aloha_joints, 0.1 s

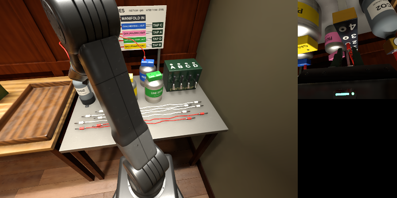R joints -40 28 96 -49 29 81, 580 278 265, 65 7 -75, 1 99 10, 26. Torso joints 403. Base. Head -2 45. Camera -88 -2 697, 71 -3 -71, -4 -100 0
[-0.703, 0.485, 1.683, -0.861, 0.506, 1.422, 0.23, 0.403, 0.000, 0.000, 0.000, -0.043, 0.786]

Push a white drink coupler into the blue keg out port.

[-0.722, 0.462, 1.668, -0.682, 0.560, 1.411, 0.23, 0.403, 0.000, 0.000, 0.000, -0.043, 0.786]
